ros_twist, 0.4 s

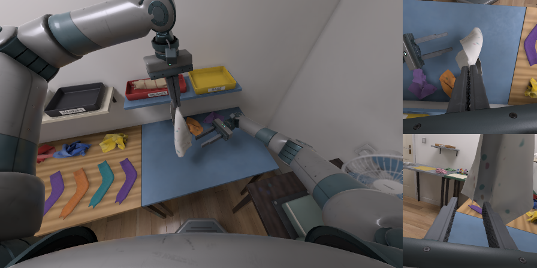R 537 5 229, -54 84 -5, 84 54 -1, 46. L 533 93 483, -1 0 -100, -44 90 1, 3. Base. Head 0 52. Camera 133 0 807, 62 0 -79, 0 -100 0

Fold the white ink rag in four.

right_twist: {linear: {x: -0.043, y: 0.073, z: -0.002}, angular: {x: 0.03, y: 0.02, z: 0.01}}
right_gripper: {position: 0.046}
left_twist: {linear: {x: 0.000, y: 0.000, z: 0.000}, angular: {x: 0.00, y: 0.00, z: 0.00}}
left_gripper: {position: 0.006}
cmd_vel: {linear: {x: 0.000, y: 0.000}, angular: {z: 0.000}}
head: {pan: 0.00, tilt: 0.00}
